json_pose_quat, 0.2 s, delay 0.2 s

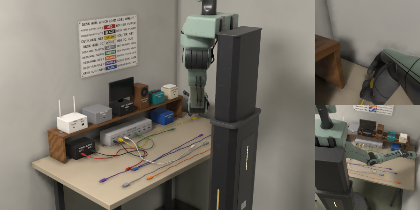R 505 -665 810, 49 -6 -87, 0 -100 7, 10, tips 22 35 129, 23 77 131, 8 52 90, -13 48 80. Base. Camera -889 1601 1760, 56 -76 -32, -80 -59 0
{"arm": {"position": [0.505, -0.665, 0.810], "rotation": [0.035, 0.966, 0.008, 0.254], "gripper": 0.010, "thumb": [0.022, 0.035, 0.129], "index": [0.023, 0.077, 0.131], "middle": [0.008, 0.052, 0.090], "ring": [-0.013, 0.048, 0.080]}, "base": [0.000, 0.000, 0.000]}

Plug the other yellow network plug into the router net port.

{"arm": {"position": [0.500, -0.667, 0.812], "rotation": [0.017, 0.979, 0.117, 0.167], "ring": [-0.014, 0.048, 0.079]}}
